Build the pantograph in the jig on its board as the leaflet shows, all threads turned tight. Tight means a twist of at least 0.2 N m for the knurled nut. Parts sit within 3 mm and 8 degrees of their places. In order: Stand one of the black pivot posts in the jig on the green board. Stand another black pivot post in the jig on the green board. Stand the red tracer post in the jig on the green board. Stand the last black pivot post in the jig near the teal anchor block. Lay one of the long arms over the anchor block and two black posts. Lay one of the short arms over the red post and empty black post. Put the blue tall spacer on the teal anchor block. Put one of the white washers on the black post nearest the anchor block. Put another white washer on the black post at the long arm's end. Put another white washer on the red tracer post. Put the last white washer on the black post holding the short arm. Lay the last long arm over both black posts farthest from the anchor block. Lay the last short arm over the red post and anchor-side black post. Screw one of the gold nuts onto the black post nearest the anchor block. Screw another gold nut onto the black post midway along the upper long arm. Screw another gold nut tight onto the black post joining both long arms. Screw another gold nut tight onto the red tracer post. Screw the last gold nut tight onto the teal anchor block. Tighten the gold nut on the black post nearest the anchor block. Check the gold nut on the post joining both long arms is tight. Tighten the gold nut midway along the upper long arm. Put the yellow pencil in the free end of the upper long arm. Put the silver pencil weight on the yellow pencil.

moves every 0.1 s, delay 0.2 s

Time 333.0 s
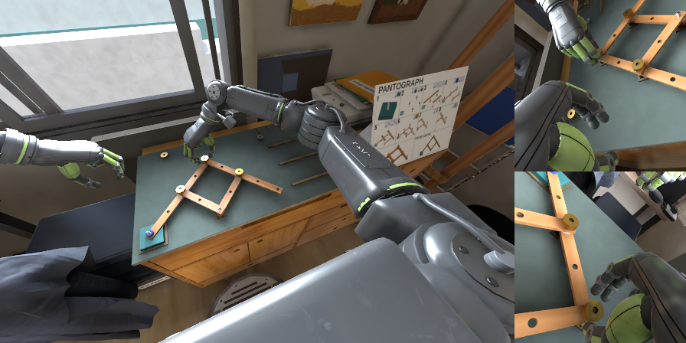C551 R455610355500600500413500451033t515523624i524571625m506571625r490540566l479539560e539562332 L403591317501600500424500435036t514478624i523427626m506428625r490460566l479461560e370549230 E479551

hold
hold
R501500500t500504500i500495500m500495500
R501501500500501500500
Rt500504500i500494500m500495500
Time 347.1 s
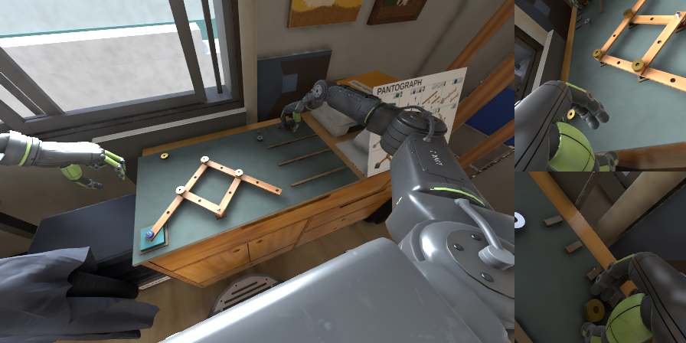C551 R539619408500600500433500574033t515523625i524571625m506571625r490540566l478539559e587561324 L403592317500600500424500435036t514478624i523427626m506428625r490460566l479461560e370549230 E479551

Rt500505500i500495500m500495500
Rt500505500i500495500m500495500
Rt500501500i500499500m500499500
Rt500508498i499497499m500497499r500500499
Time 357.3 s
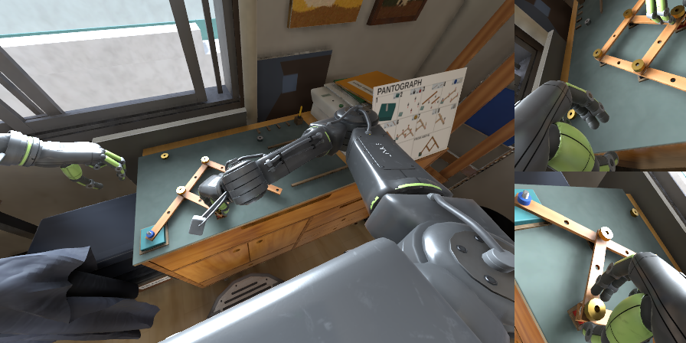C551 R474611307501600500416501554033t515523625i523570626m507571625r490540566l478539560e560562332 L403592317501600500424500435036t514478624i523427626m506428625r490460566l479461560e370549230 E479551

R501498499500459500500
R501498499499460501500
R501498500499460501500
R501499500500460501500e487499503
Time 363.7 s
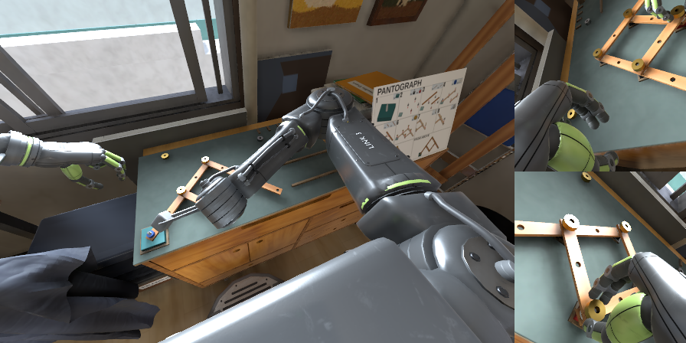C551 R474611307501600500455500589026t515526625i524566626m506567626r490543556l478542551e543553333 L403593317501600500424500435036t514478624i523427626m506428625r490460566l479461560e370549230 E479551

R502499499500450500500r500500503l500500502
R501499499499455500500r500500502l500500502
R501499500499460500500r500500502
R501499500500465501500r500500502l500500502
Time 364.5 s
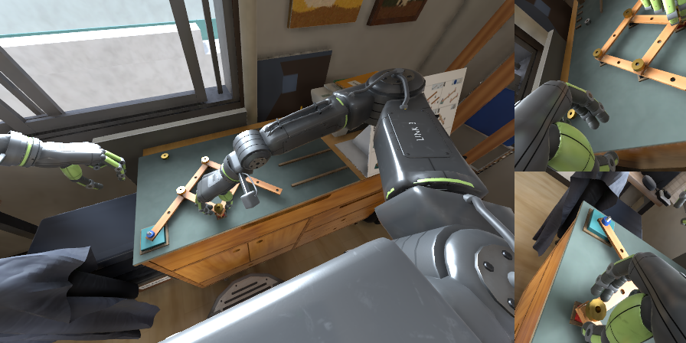C551 R474611306501600501403501477033t515523625i524571626m506570626r490541564l478540558e567543332 L403593317501600500424500435036t514478624i523427626m506428625r490460566l479461560e370549230 E479551

R502499499500459500500r500499501
R502501498500451500500
R501499498500447500500
R501499499500446500500
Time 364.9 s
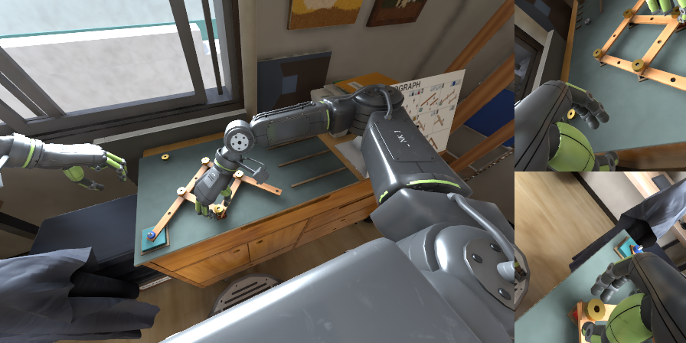C551 R474612307501600501428501431033t515523625i524571626m506570626r490540566l478539559e562552333 L403594317501600500424500435036t514478624i523427626m506428625r490460566l479461560e370550230 E479551

R501499500500446499500e449503498
R501499500500447499500
R502498500501464500500
R502498500501486500500
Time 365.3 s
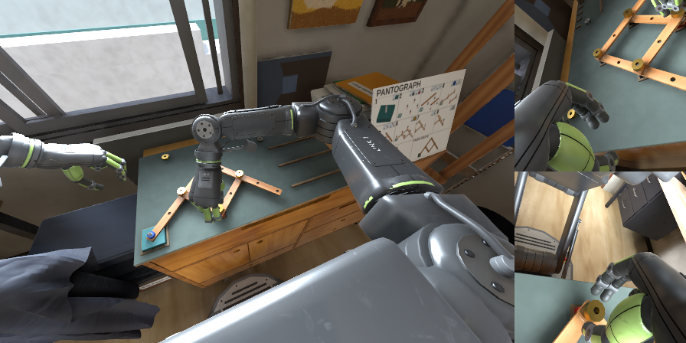C551 R474612306500600500500500400033t515523625i524571626m506570626r490540566l478539560e543556333 L403593317501600500424500435036t514478624i523427626m506428625r490460566l479461560e370550230 E479551

hold
hold
hold
hold
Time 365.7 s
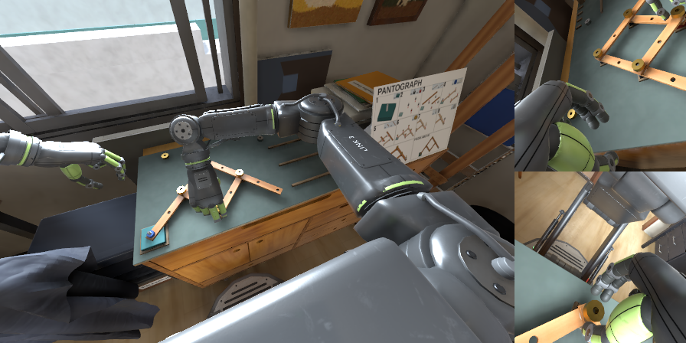C551 R474611306500600500532500405033t515523625i524571626m506570626r490540566l478539560e536556332 L403592317501600500424500435036t514478624i523427626m506428625r490460566l479461560e370549230 E479551

R500500499t500506500i500494500m500494500
hold
R501500499500501500500t500506500i500494500m500494500
Rt500506500i500494500m500494500
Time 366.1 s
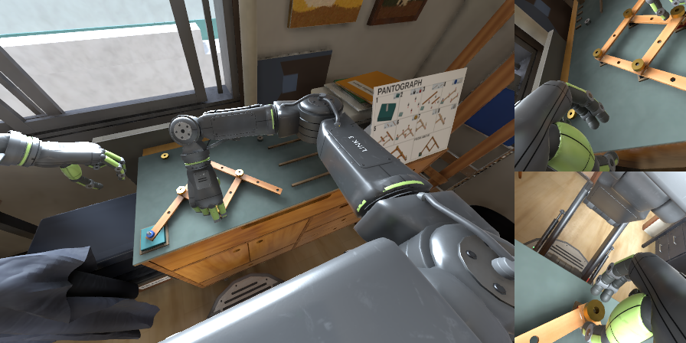C551 R474611306500600500531500405031t515524625i524570626m506569626r490540566l478539560e535556332 L403593317501600500424500435036t514478624i523427626m506428625r490460566l479461560e370549230 E479551

R501499500500501501500t500500499i500494500m500494500
R501499500500502501500t500503499i500498499m500498499
Rt501511497i499497499m500496498r500500499l501501499
R501499499500502500500t502520495i499495498m499494497r500500497l501501497e499498500
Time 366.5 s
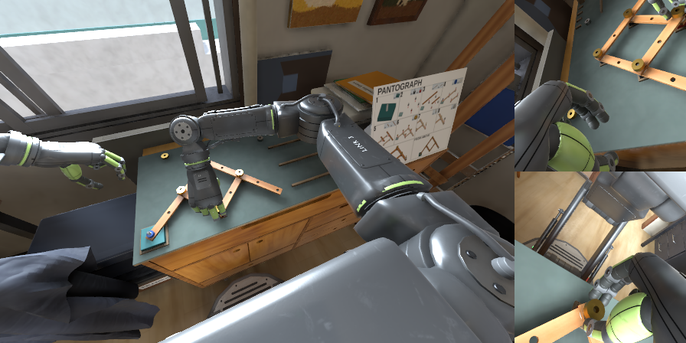C551 R474611306500600500530500405021t515527625i524563626m507563626r490540566l478539560e536556332 L403593317501600500424500435036t514478624i523427626m506428625r490460566l479461560e370549230 E479551

R501499499500507500500t502524493i499491497m499490496e504497501
R501499499500514500500t502522493i499490497r500500497l501500497
R502499499500523500500i498489496m500489495r500500497l501500498
R502499499500529500500l500500498
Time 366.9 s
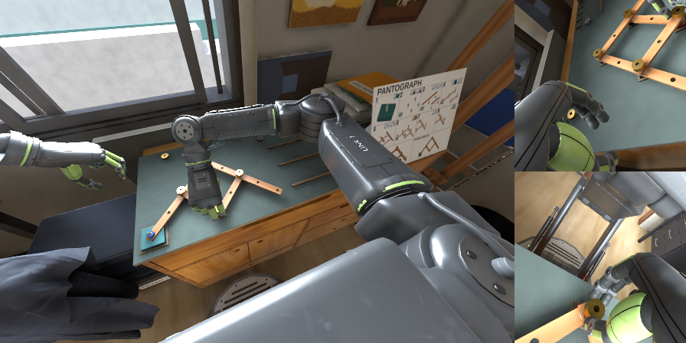C551 R474611306500600500525500403018t515530625i524563626m506563626r490540563l479540557e537555332 L403593317501600500424500435036t514478624i523427626m506428625r490460566l479461560e370549230 E479551

R501499499500532501500r500500497l500500498e527499502
R501499499500532501500
R501499499500532501500t504521493i498490497r500501497l500501498
R501499499500533500500e528493500
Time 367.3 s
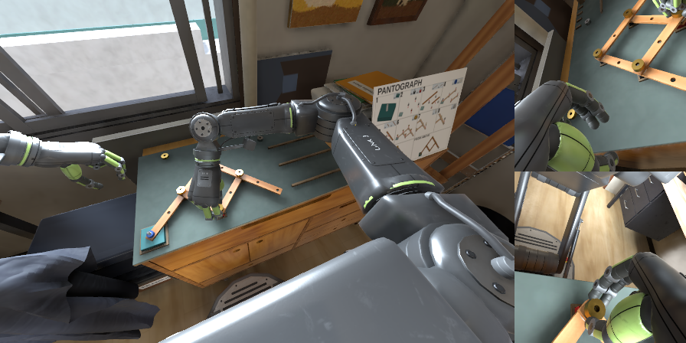C551 R474612306500600501484501401018t514530624i524562625m506563625r490540560l479540555e547556333 L403593317501600500424500435036t514478624i523427626m506428625r490460566l479461560e370549230 E479551

R501499499500533500500
R501499499499532501500r500501498l500501498
R500499500500532501500
R501499500500532500500
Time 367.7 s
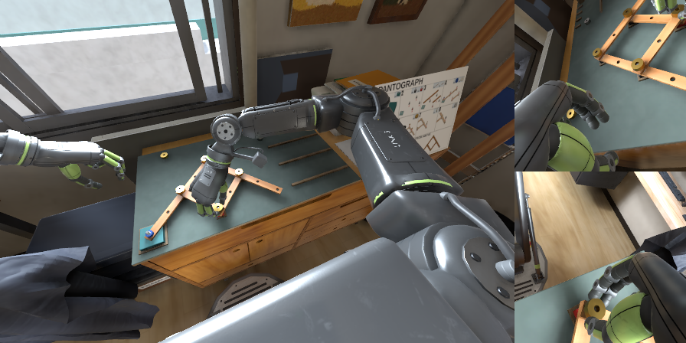C551 R474610306501600501440501420018t514530624i524562625m506562625r490541558l478541553e559552333 L403592317501600500424500435036t514478624i523427626m506428625r490460566l479461560e370549230 E479551

R501499499500533501500r499502499e513481497
R501499499500533501500
R501499499499532500500
R501499499499532500500
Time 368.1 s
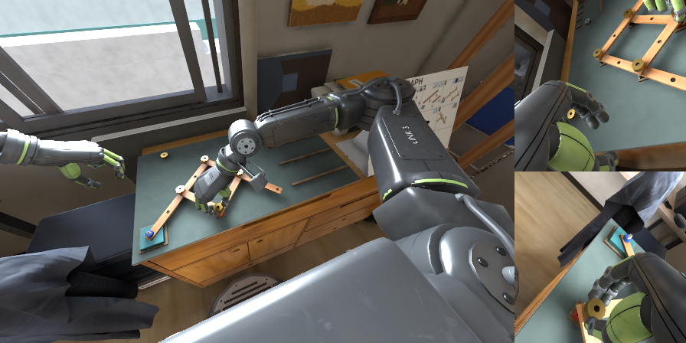C551 R473611306500600501409500458018t514530624i524562625m506562625r490542556l478541551e566547332 L403592317501600500424500435036t514478624i523427626m506428625r490460566l479461560e370549230 E479551

R500499500500533500500
R500499500500533500500
R500499500500533500500
R500499500501533501500
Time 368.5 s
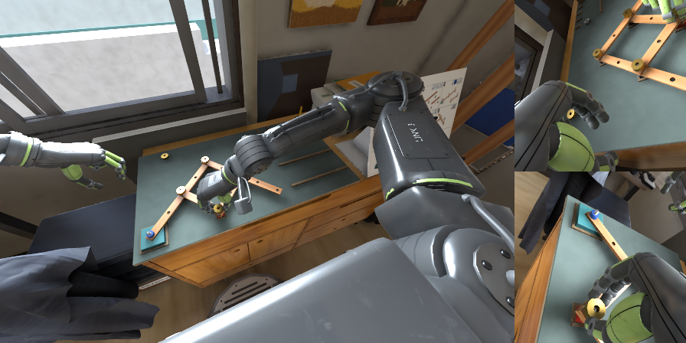C551 R473611306500600500400500505018t514530624i524562625m506562625r490543556l478541551e567545332 L403593317501600500424500435036t514478624i523427626m506428625r490460566l479461560e370549230 E479551

R500499500501533500500
R501499500500533500500e471507503
R501499500500534500500
R501499500500533500500
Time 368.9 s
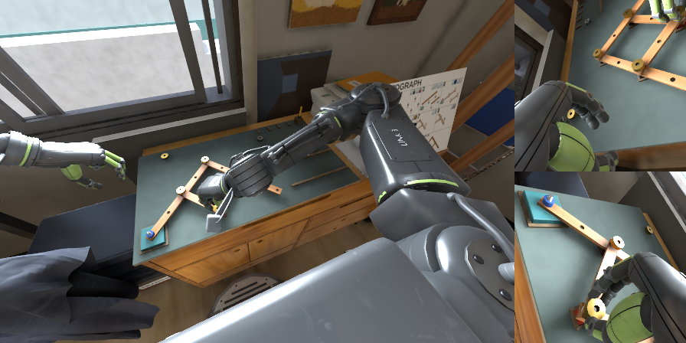C551 R473611306500600500414500551018t514530624i524562625m506562625r490543556l478541551e560551333 L403593317501600500424500435036t514478624i523427626m506428625r490460566l479461560e370549230 E479551

R501499500500533499500t505521493i497489496
R501499500500531499500e465506498
R501499500501520499500
hold
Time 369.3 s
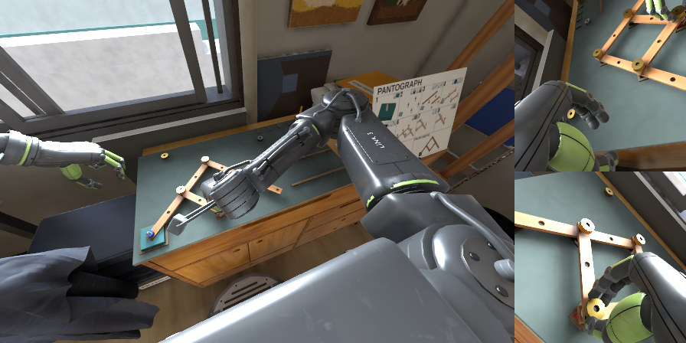C551 R473611307499600499448500585018t515530624i524562625m506562625r490543556l478541551e546554334 L403592317501600500424500435036t514478624i523427626m506428625r490460566l479461560e370549230 E479551

hold
hold
hold
R501498500500499500500t502516495i499491497m500493497
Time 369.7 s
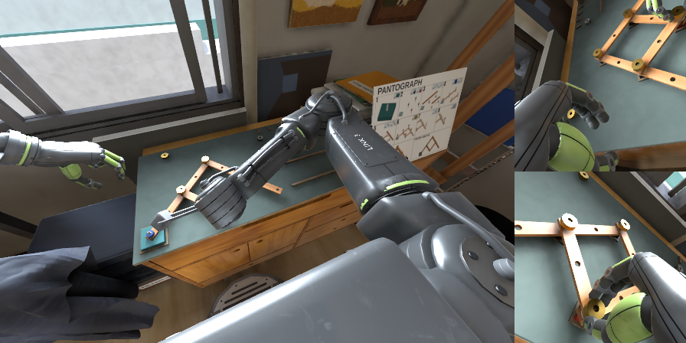C551 R473611307500600500464500593018t516530625i523562625m506562625r490543556l478541551e540555333 L403592317501600500424500435036t514478624i523427626m506428625r490460566l479461560e370549230 E479551

R501498500500497500500t500506499i500497499m500498499
R501498500500497500500t500499500i500501500m500501500
R501498499500494500500t500497500i499503500m500503500
R501499499500476500500t500495500i499505500m500505500
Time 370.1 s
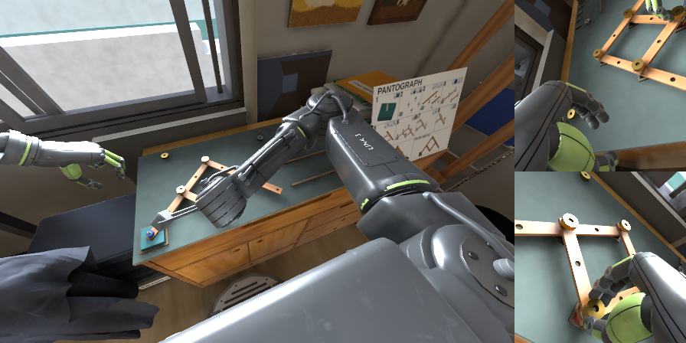C551 R473611307500600500462500592019t516529625i524563626m506563625r490543556l478541551e541554333 L403592317501600500424500435036t514478624i523427626m506428625r490460566l479461560e370549230 E479551

R501499499500457500500t500494500i500507500m500507500r500498504l500499504e547490502
R503499499500449500500t499496500i500505500r500499503l500499503
R503499499500448500500t499499500m500503500r500498507l501498506e548485495
R502500499499452500500r500500504l501500503
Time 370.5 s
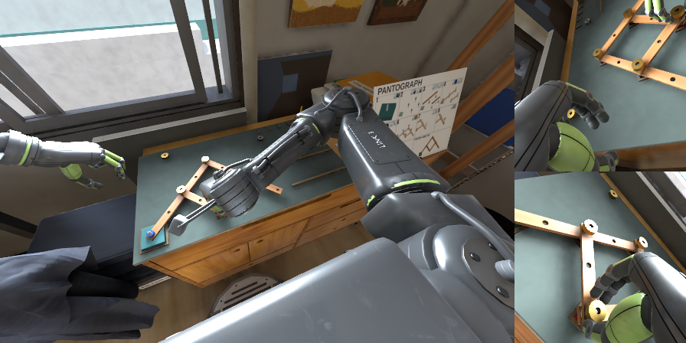C551 R473611307501600500432501574029t516524625i523568626m506568625r490543557l478541552e552552334 L403593317501600500424500435036t514478624i523427626m506428625r490460566l479461560e370549230 E479551

R500499499499457500500r500500504l500500503e521477496
R500498499499462501500r500500502l500500502
R501498500500466501500r500500502
R501499500500468500500
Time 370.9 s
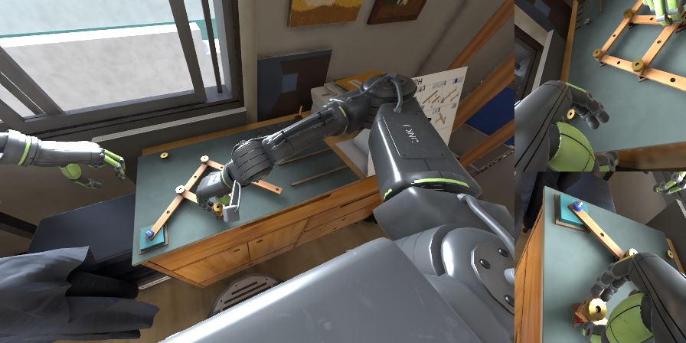C551 R473611306501600500401501511033t515523625i523571626m506571625r490541563l478540557e566544332 L403592317501600500424500435036t514478624i523427626m506428625r490460566l479461560e370549230 E479551

R501499500500468500500r500500502l501500501e496516502
R501499499500466501500e496538504
R502500499499464500500r500499501e489540503
R502500500500457500500
